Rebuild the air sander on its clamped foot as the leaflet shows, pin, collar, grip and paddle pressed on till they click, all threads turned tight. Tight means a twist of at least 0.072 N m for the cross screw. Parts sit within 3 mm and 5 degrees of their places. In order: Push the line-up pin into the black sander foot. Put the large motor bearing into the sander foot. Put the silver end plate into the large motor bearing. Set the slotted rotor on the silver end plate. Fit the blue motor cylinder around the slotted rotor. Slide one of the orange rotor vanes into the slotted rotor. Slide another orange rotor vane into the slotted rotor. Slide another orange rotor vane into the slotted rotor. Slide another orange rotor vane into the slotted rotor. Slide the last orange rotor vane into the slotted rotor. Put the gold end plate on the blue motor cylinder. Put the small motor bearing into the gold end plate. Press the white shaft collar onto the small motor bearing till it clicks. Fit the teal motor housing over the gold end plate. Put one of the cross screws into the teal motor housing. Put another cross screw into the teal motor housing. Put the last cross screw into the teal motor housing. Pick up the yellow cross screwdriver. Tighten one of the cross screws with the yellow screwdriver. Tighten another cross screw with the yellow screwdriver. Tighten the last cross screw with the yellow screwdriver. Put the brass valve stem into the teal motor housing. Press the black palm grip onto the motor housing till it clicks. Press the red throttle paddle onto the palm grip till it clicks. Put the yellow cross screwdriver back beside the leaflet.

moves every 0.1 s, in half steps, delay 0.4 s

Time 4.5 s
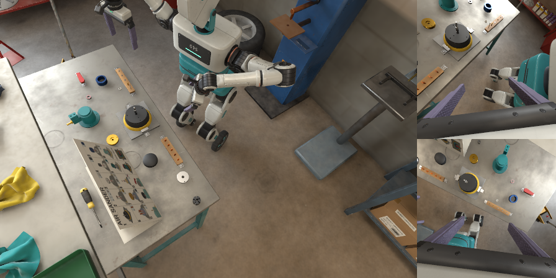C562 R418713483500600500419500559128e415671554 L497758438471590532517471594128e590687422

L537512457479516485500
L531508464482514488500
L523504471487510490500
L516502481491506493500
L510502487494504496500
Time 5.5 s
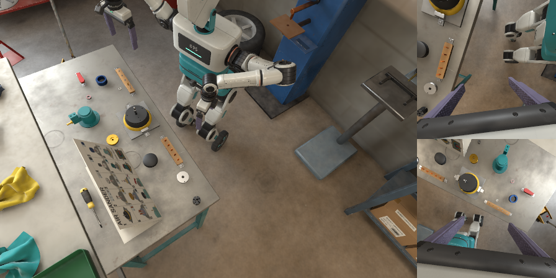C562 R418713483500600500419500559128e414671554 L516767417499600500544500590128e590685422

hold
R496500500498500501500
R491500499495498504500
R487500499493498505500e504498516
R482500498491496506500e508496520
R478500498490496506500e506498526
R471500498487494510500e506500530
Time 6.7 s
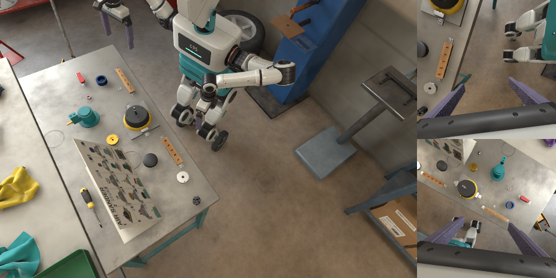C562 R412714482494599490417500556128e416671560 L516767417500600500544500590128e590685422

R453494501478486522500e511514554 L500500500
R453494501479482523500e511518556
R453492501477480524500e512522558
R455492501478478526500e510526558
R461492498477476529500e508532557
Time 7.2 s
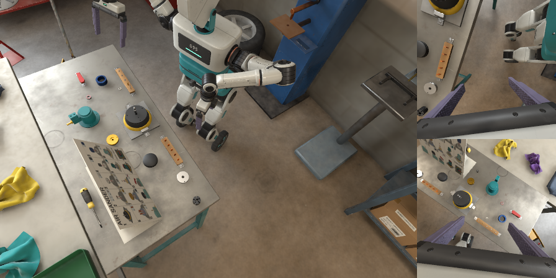C562 R401713482482594472412497547128e418672573 L516767417500600500544500590128e590685422

R466490496478474530500e508538557
R472492494477472535500e505544556
R478494487477470539500e497554553
R487496477474468543500e484568547
R494502470475472540500e472576533
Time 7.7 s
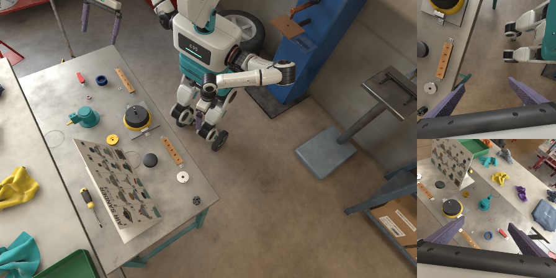C562 R389711482469579448406483530128e421679589 L516767417500600500544500590128e590685422

R503502464477480535500e463574515
R506496461478488530500e459568499
R506484461475492525500e460562490
R508470460472492522500e461560488
R510454461467490524500e463562482
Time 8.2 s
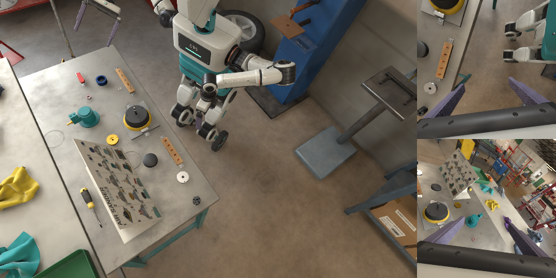C562 R384710478463551422412453511128e418696602 L516767417500600500544500590128e590685422

R519436462464486527500e466560479
R535418463459478532500e468562478
R553406466455472539500
R574402470456468546500
R597408479457462554500e470552458
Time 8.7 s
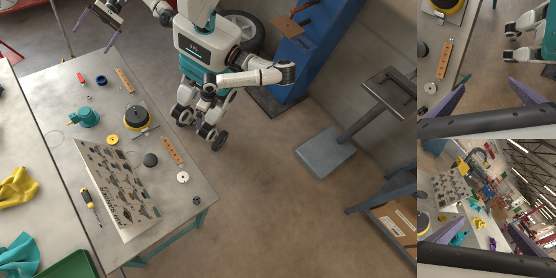C562 R386703467462519409425436517128e407714599 L516767417500600500544500590128e590685422

R620424487460458561500e473538455 Le500500500
R642450495465456568500
R655478501468456571500
R659512505472456571500e474514439
R660542512478454574500e475508437
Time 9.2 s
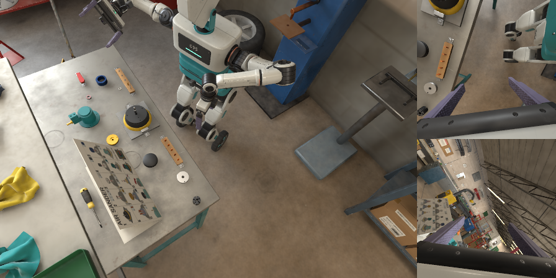C562 R403679458492472404448419528128e398729591 L516767417500600500544500590128e590685422

R651574517484456578500
R637602521488458578500
R617624524492458578500e485480441
R592642526497460579500e489472444 Le502502499
R564650526499462578500e492468447
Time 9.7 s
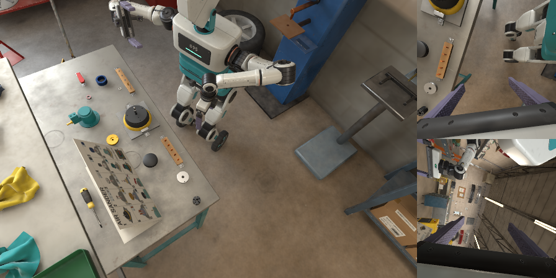C562 R446677459554463425494409541128e391734575 L516767417500600500544500590128e590685422

R536654525503466577500e494468448
R508650525506468575500e498460451
R482642524507472572500e501458459
R459630521509476572500e503458460
R441614519510478569500e505458464
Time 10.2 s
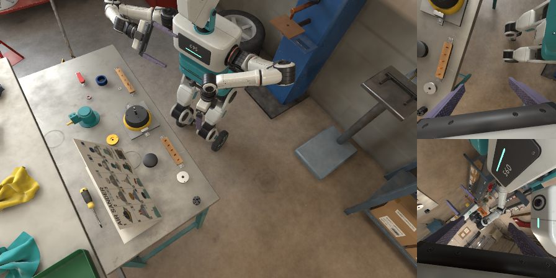C562 R475712465588515455540425554128e387729559 L516767417500600500544500590128e590685422

R428594518511482565500e508458467
R420578515511486560500e509460473
R417560514511488556500e509462475
R418544511511490549500e511462478
R422532510510492546500
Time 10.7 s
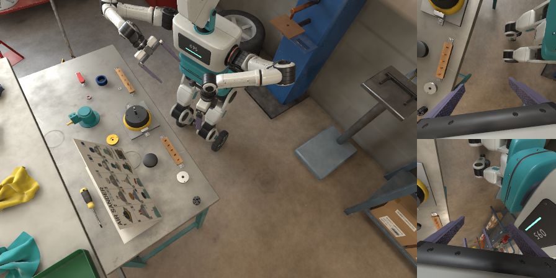C562 R469749471566572480565458563128e388718548 L516767417500600500544500590128e590685422

R431520510507494540500
R439512509507496534500
R449506507507498527500e509478490
R463502504506500519500e508480493
R475500503503500514500e505488496
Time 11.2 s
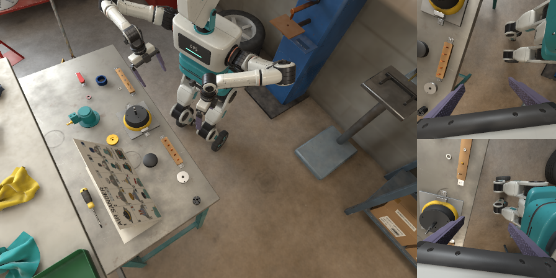C562 R446765475524597494572486568128e390709542 L516767417500600500544500590128e590685422

R486502501e503494497
hold
R500500500500500500500
R500500500
hold
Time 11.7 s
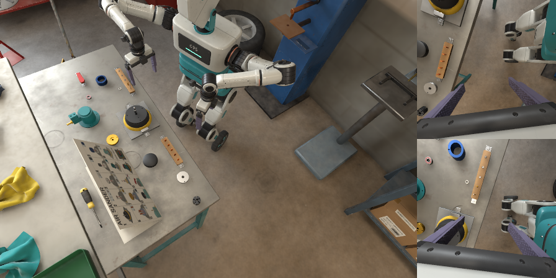C562 R434767477501600500572499569128e392704540 L516767417500600500544500590128e590685422

R500498500 L500498500
R500488500e500488500 L500490500e502492499
R500472500e500472500 L500474500e502474499
R500460500e499460498 L500458500e500460500
R500452500e501454497 L500450500e501456502
R500448500e502454499 L500448500e501456504
R502454499e502458499 L500456500e501460502
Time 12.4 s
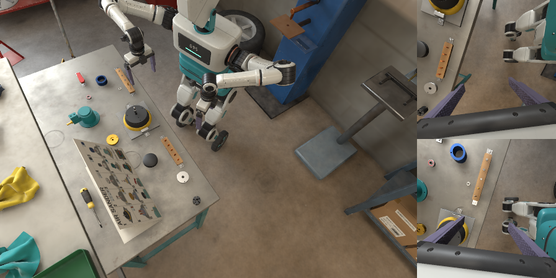C562 R433766477500600500572500569128e392703540 L516766417500600500544500590128e590685422

R500462500e499462498 L500462500e500462500
R500466500e499464498 L500466500e499462498
R500476500e497466499 L500474500e499462496
R500490500
hold
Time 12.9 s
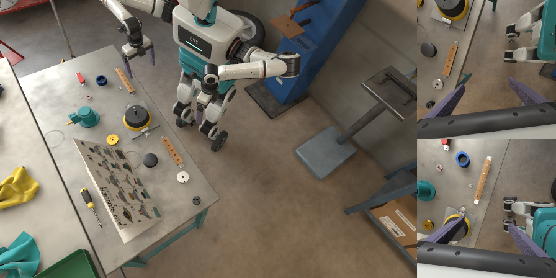C562 R433753477500600500572500569128e392691540 L516753417500600500544500590128e590673422

hold
hold
hold
B501500500
B509500501
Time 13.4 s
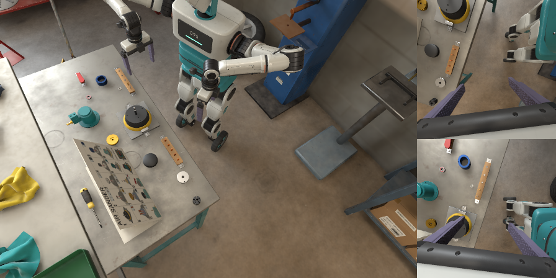C562 R433748477500600500572500569128e392685540 L516748417500600500544500590128e590666422

B523500504
B537500506
B548500508
B555501509
R500500500 B557501509
B555500509
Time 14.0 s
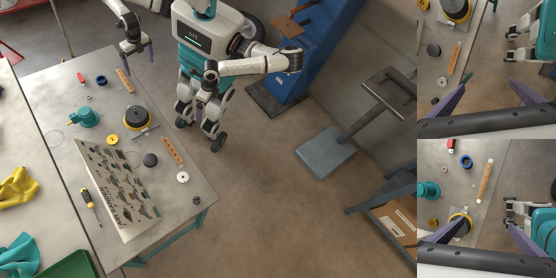C562 R431747474500600499572500570128e389685536 L515747414500600499543501590128e588666419

B548500508
B538500506
B525500504
B511500501
B501500493
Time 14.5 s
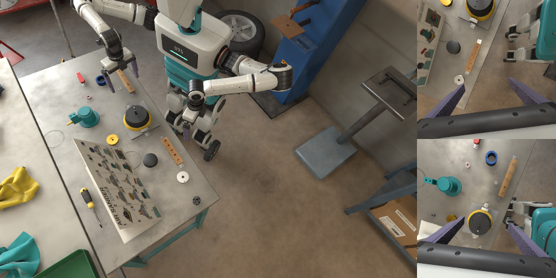C562 R416748446500600500569500572128e372685507 L501748389500600500540500592128e575666397

B498500478
L499498503 B499500462
L496500500 B500500448
R496500501 B501500439
L498500501 B501500434
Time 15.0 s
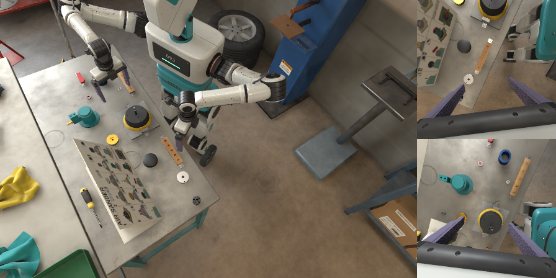C562 R409748435500600500569499572128e365685496 L495748379500600500540500592128e568666387

B500500434
B500500438
B500501446
B500501459
R501500497 L502500499 B500500475
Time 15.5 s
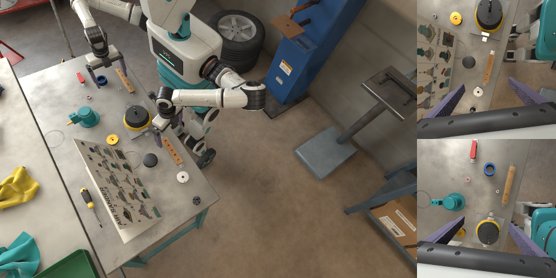C562 R401747454500600500582500557128e370685523 L473748382500600500557500582128e547666375

B500500490
R501500497 L502500499
hold
hold
L500500500
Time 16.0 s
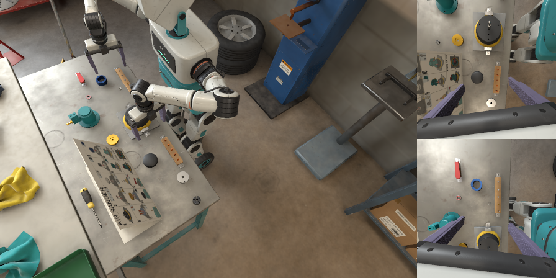C562 R397747472500600500591500542128e379685545 L455748387500600500571500570128e526666367

hold
hold
R502502499500500500486 L497498499
R507514506500496500500 L483490500501492502500e490504496
R513530512500492500460 L466482501503484503500e477508492
